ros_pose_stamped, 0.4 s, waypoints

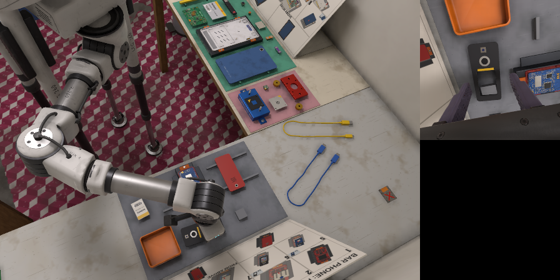R 749 -153 52, -1 1 -100, -93 37 1, 63. Camera 855 -331 910, -27 40 -88, 76 65 6
pose: {position: {x: 0.7494, y: -0.1533, z: 0.0520}, orientation: {x: -0.561, y: 0.828, z: 0.007, w: 0.001}}
gripper: {position: 0.0632}

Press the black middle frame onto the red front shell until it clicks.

pose: {position: {x: 0.7547, y: -0.1572, z: 0.0412}, orientation: {x: -0.505, y: 0.863, z: 0.007, w: 0.002}}
